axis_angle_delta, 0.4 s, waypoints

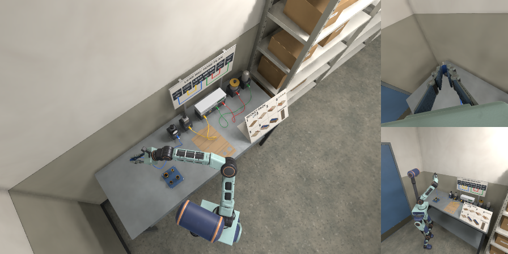R 176 635 1350, -25 81 -53, 96 29 0, 15. Base. Camera -28 107 2737, 34 17 -92, 31 -95 -6

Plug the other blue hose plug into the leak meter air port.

position: 10.7 -6.2 8.5; rotation: 0.06 0.00 -1.00 21.4; gripper: 0.0
base: 0.0 0.0 0.0
